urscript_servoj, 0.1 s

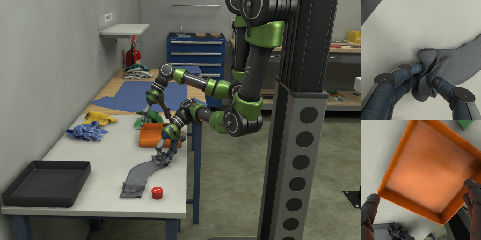R joints 15 -10 115 31 -80 129, 440 -263 106, 0 0 -100, -80 -60 0, 126, tips 0 -75 145, 12 74 147, -12 74 146. L joints -61 4 80 -59 -94 -81, 390 -46 22, 26 20 -94, 75 57 33, 1, tips 0 12 146, 12 -6 148, -12 -7 147. Torso joints 708. Base. Camera 319 1194 686, 0 -93 -37, -100 -1 1
servoj([0.2700, -0.1669, 2.0123, 0.5409, -1.4046, 2.2549]) # right
rq_move(0) # right
set_thumb([0.000, -0.075, 0.145]) # right
set_index([0.012, 0.074, 0.147]) # right
set_middle([-0.012, 0.074, 0.146]) # right
servoj([-1.0601, 0.0773, 1.3993, -1.0249, -1.6433, -1.4205]) # left
rq_move(253) # left
set_thumb([0.000, 0.012, 0.146]) # left
set_index([0.012, -0.006, 0.148]) # left
set_middle([-0.012, -0.007, 0.147]) # left
set_torso([0.708])
set_base([0.000, 0.000, 0.0000])

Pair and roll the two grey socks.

servoj([-0.9793, 0.0529, 1.5006, -0.8805, -1.5984, -1.5266]) # left
rq_move(255) # left
set_thumb([0.000, -0.001, 0.141]) # left
set_index([0.012, 0.005, 0.143]) # left
set_middle([-0.012, 0.002, 0.143]) # left
set_base([0.000, 0.000, 0.0001])
